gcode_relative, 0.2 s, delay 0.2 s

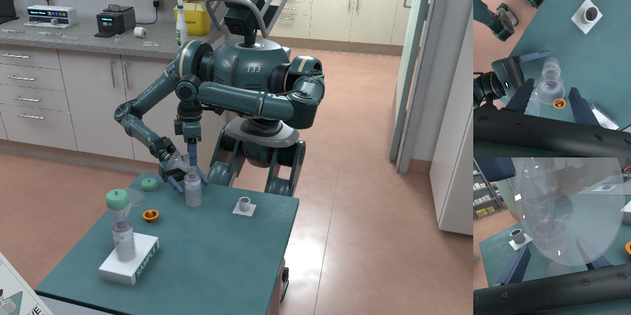R 454 19 60, 44 87 -22, 89 -45 1, 77. L 457 25 171, 0 -1 -100, 79 61 -1, 60. Base. Camera 1380 644 796, -77 -40 -50, -46 89 0

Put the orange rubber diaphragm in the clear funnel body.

T1 G91 G1 X-10.0 Y-25.9 Z5.0 A-1.0 B1.4 C-1.1 S70.2
T2 G91 G1 X18.5 Y-7.8 Z2.0 A-4.9 B2.5 C17.1 S31.5
